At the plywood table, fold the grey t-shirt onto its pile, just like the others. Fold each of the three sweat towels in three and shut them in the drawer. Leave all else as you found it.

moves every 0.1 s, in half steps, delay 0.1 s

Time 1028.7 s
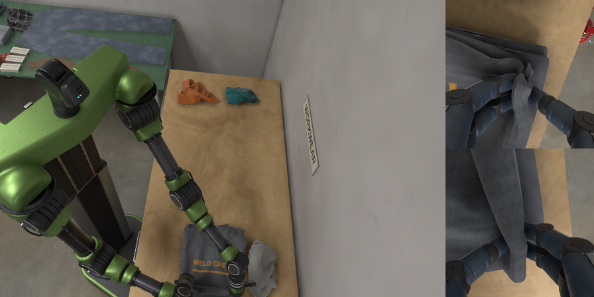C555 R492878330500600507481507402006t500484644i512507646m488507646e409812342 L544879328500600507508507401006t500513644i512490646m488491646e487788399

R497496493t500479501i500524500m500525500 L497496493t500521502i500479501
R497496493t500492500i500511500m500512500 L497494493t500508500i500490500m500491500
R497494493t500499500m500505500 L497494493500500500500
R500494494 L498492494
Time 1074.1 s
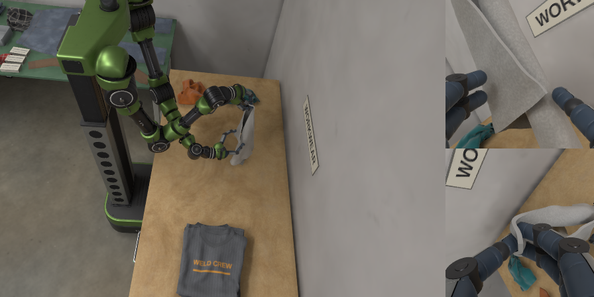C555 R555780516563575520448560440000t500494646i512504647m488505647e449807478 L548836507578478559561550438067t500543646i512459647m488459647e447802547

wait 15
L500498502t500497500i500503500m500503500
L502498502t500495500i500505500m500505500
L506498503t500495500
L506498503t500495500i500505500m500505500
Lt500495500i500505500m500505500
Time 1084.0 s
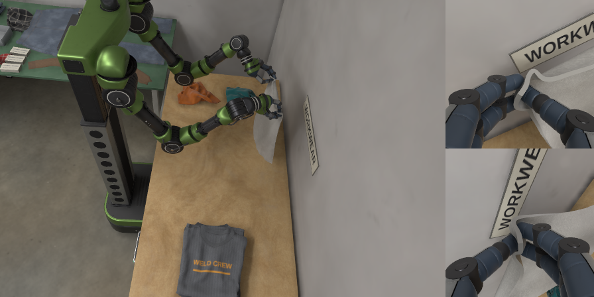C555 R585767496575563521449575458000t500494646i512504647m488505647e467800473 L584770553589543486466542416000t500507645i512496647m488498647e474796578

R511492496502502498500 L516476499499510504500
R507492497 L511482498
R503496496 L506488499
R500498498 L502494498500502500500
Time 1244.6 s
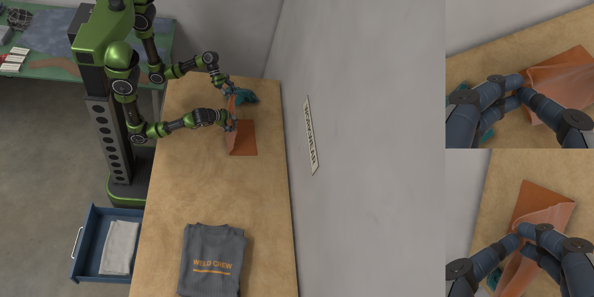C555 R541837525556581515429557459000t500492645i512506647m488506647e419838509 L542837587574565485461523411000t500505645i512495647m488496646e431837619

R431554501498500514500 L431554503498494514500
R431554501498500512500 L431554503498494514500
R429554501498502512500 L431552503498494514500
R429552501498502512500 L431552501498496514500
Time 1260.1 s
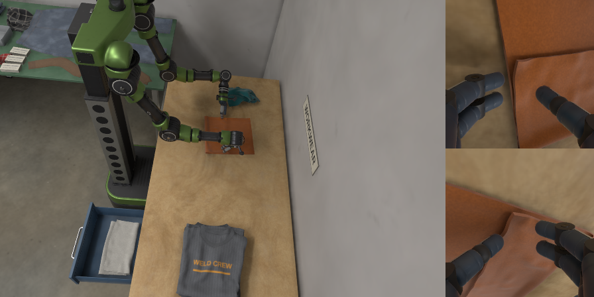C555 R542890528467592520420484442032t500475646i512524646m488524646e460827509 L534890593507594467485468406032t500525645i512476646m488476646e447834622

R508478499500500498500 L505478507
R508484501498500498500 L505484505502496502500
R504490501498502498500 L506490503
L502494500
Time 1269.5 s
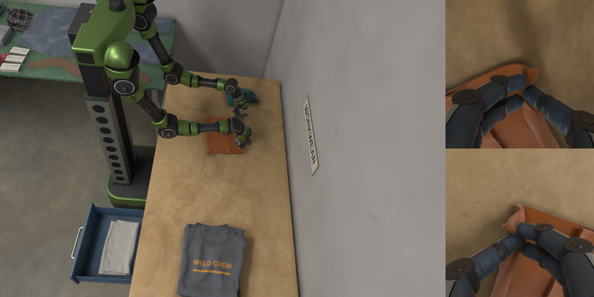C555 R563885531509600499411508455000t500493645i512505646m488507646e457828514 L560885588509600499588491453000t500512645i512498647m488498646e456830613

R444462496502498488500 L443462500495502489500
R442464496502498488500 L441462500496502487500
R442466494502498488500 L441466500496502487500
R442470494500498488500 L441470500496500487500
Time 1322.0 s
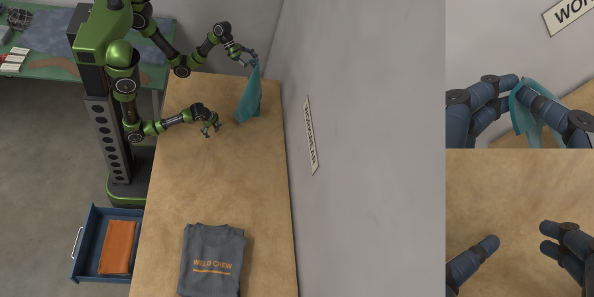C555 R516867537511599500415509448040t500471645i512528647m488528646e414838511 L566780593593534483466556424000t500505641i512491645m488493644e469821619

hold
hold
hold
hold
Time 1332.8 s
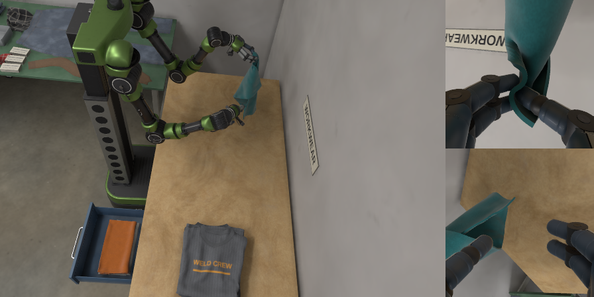C555 R547830541527579554437557448056t500463645i512536646m488536646e443834509 L564772591583537459543504590000t500504641i512491645m488494644e465823609

R511474504507494495500 L494496501538528492500
R511474506507494495500 L494496501538530492500
R511472506507494493500 L492496501536530490500
R511472506507494493500 L491496503536532490500
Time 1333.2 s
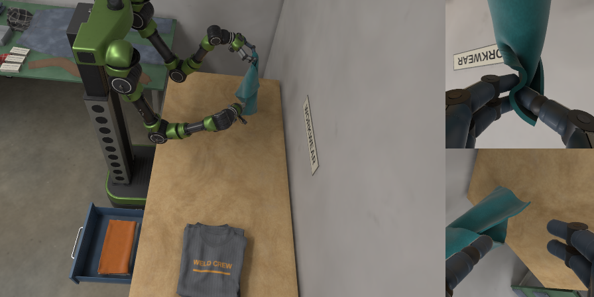C555 R549825542527576559440561448056t500463645i512536646m488536646e446833508 L563772590578544455556483581000t500504641i512491645m488494644e464823611

R511472506507494495500 L491496503534532490500
R511474506507496495500 L494496501532530491500
R509476506507496495500 L494496501528528491500
R507480505505496497500 L496498501524526492500
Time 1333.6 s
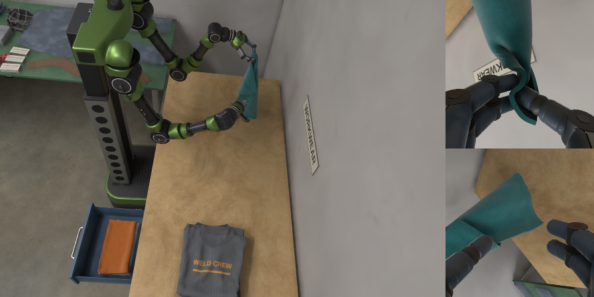C555 R551821543527573562444565449056t500463645i512536646m488536646e450832508 L563771591572549451568466565000t500504641i512491645m488494644e465823614

R505482505505496497500 L496498501519524493500
R503484505 L494498501515520495500
R503488505503498496500 L494496501513516494500
R502490502 L496496501509510495500
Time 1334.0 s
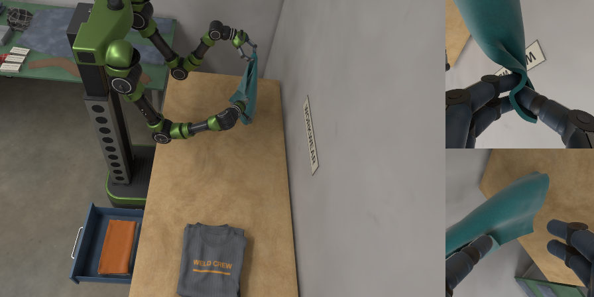C555 R553818544527571564446567449056t500463645i512536646m488536646e452831507 L562772590567552447574457552000t500504641i512491645m488494644e466823616

L496498501507506497500i500517492
L498498500504504499500
hold
L498498500
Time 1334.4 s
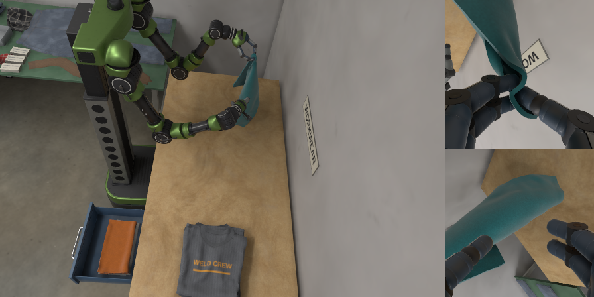C555 R553818544528571565447568449056t500463645i512536646m488536646e452831507 L562771590566553447575454547000t500504641i512491645m488493644e466823617

hold
R498498502
L496498501
hold
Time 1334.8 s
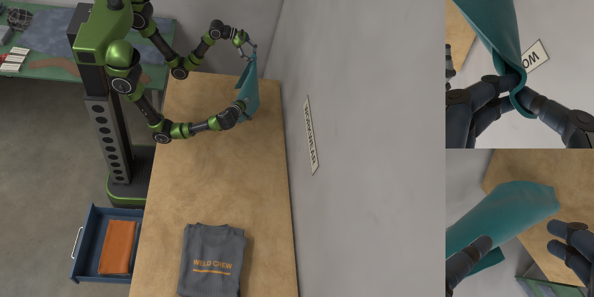C555 R553818544528571565447568449056t500463645i512536646m488536646e452831507 L562771590566553447575454547000t500504641i512491645m488493644e466823617

hold
L496498501
R498498502
hold
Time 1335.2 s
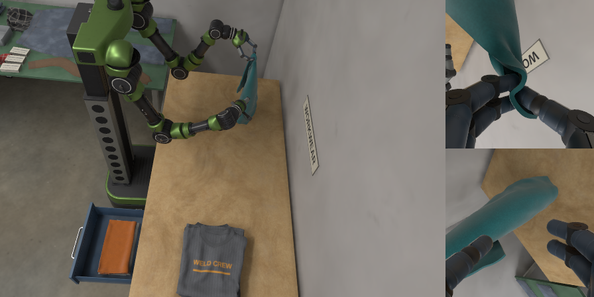C555 R553818544528571565447568449056t500463645i512536646m488536646e452831507 L562771591566553447575454547000t500504641i512491645m488493644e466823617

hold
hold
hold
hold
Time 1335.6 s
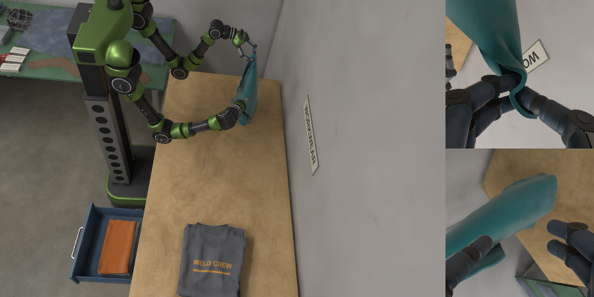C555 R553818544528571565447568449056t500463645i512536646m488536646e452831507 L562771591566553447575454547000t500504641i512491645m488493644e466823617

hold
hold
hold
hold
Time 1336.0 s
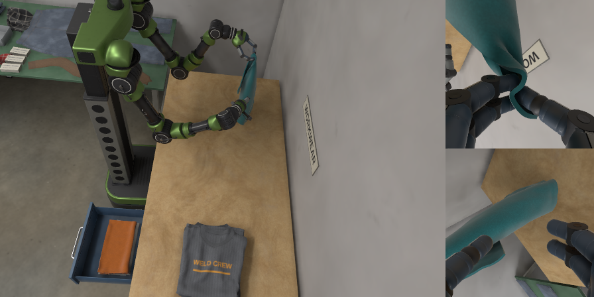C555 R553818544528571565447568449056t500463645i512536646m488536646e452831507 L562771591566553447575454547000t500504641i512491645m488493644e466823617

hold
hold
hold
hold
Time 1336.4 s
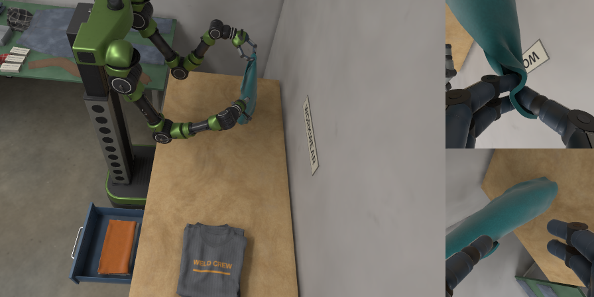C555 R553818544528571565447568449056t500463645i512536646m488536646e452831507 L562771591566553447575454547000t500504641i512491645m488493644e466823617

hold
hold
hold
hold
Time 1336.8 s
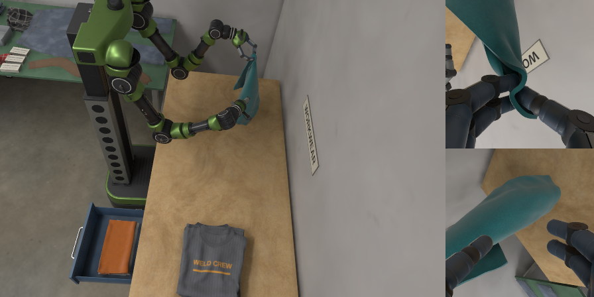C555 R553818544528571565447568449056t500463645i512536646m488536646e452831507 L562771591566553447575454547000t500504641i512491645m488493644e466823617

hold
hold
hold
hold
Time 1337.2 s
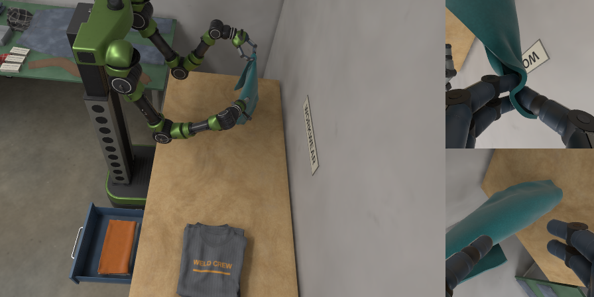C555 R553818544528571565447568449056t500463645i512536646m488536646e452831507 L562771591566553447575454547000t500504641i512491645m488493644e466823617

hold
hold
hold
hold
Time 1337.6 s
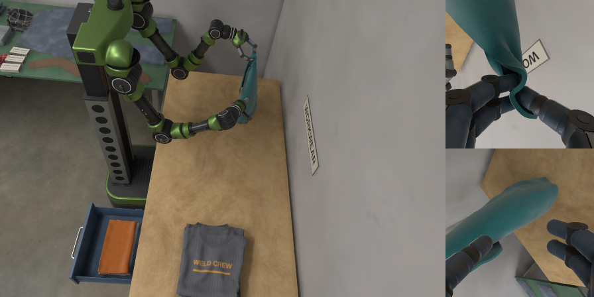C555 R553818544528571565447568449056t500463645i512536646m488536646e452831507 L562771591566553447575454547000t500504641i512491645m488493644e466823617

hold
hold
hold
hold
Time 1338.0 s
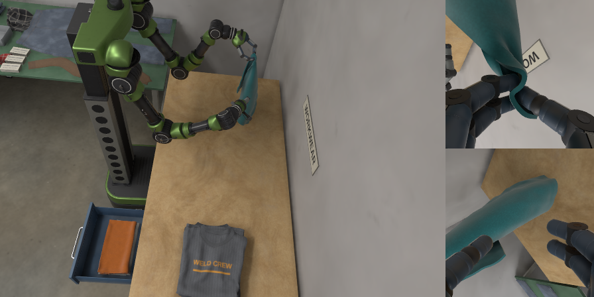C555 R553818544528571565447568449056t500463645i512536646m488536646e452831507 L562771591566553447575454547000t500504641i512491645m488493644e466823617

hold
hold
hold
hold
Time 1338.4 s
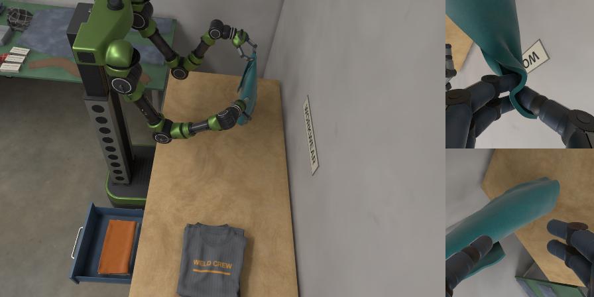C555 R553818544528571565447568449056t500463645i512536646m488536646e452831507 L562771591566553447575454547000t500504641i512491645m488493644e466823617

hold
hold
hold
hold
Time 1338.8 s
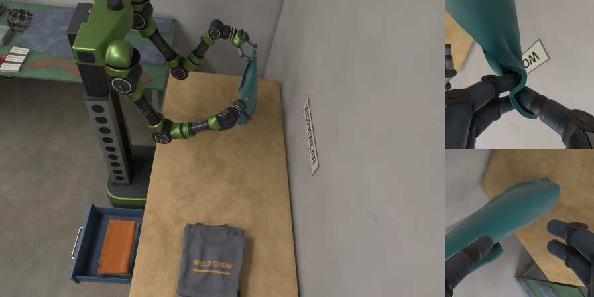C555 R553818544528571565447568449056t500463645i512536646m488536646e452831507 L562771591566553447575454547000t500504641i512491645m488493644e466823617

hold
hold
hold
hold
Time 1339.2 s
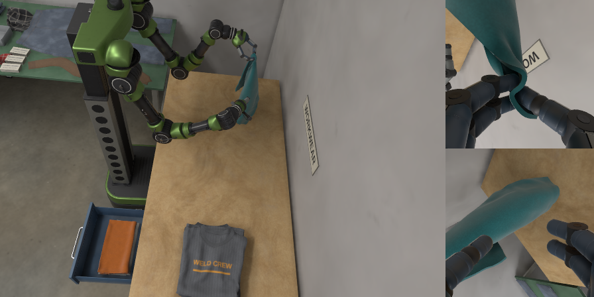C555 R553818544528571565447568449056t500463645i512536646m488536646e452831507 L562771591566553447575454547000t500504641i512491645m488493644e466823617

hold
hold
hold
hold
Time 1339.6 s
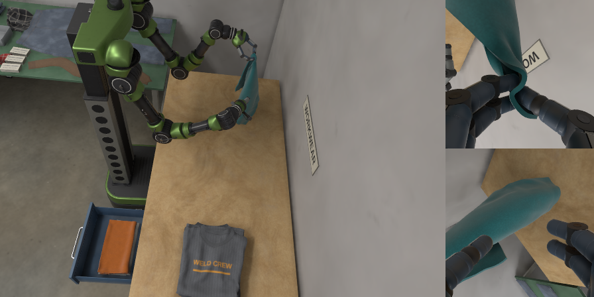C555 R553818544528571565447568449056t500463645i512536646m488536646e452831507 L562771591566553447575454547000t500504641i512491645m488493644e466823617

hold
hold
hold
hold
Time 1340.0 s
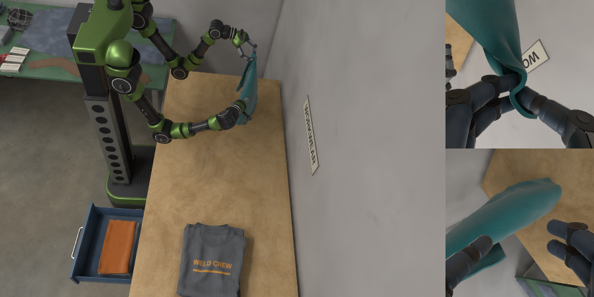C555 R553818544528571565447568449056t500463645i512536646m488536646e452831507 L562771591566553447575454547000t500504641i512491645m488493644e466823617

hold
hold
hold
hold
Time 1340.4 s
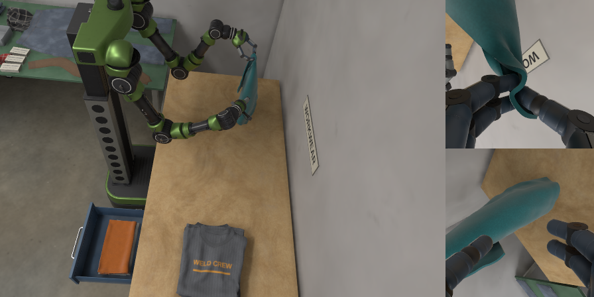C555 R553818544528571565447568449056t500463645i512536646m488536646e452831507 L562771591566553447575454547000t500504641i512491645m488493644e466823617

hold
hold
hold
hold
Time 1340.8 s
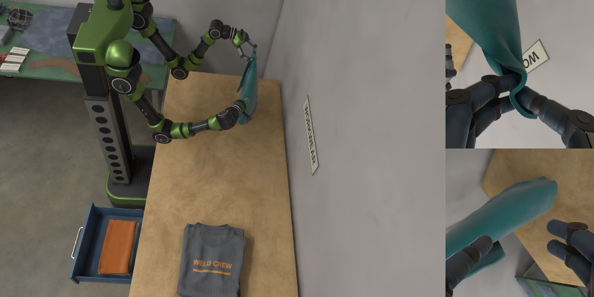C555 R553818544528571565447568449056t500463645i512536646m488536646e452831507 L562771591566553447575454547000t500504641i512491645m488493644e466823617

R497498504502500502500t500506500i500494500m500494500 L498498502498498502500
R497498506501500504500t500509500i500492500m500492500 L498498502496496501500
R498498510503500507500t500508499i500494499m500494499 L498498500493492503500
R500498514502500511500t500502500i500498500m500498500 L496500499489488502500
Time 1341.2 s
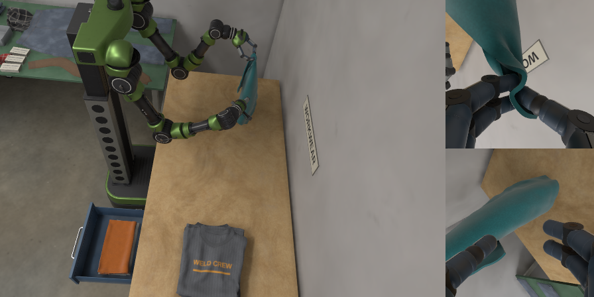C555 R553818545527571565446567450044t500469645i512531647m488530646e452831507 L562771591566553447575455548000t500504641i512491645m488493644e466823617

R501500518504500513500t500504500i500495500m500496500 L496500499487484504500
R500500520503500515500 L496500499485482505500
R500500522503500515500t500504500m500496500 L498498502485482505500
R500498522503500515500t500506498i500496499m500496499 L498498502485484505500
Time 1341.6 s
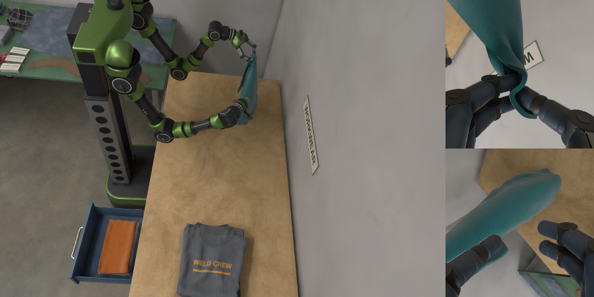C555 R553818547522571567441564451036t500473645i512526646m488526646e454830508 L562772591569551449572461558000t500504641i512491645m488493644e465823615

R502498523503502515500t500515495i500489497m500489497 L498498500485484505500
R502498523503502515500t500502500i500499500m500499500 L498498500483484505500
R500498522503502515500t500505499i500495499m500495499 L498498500483482505500
R500498522503500515500t500492503i500505502m500504502 L498500500483484505500
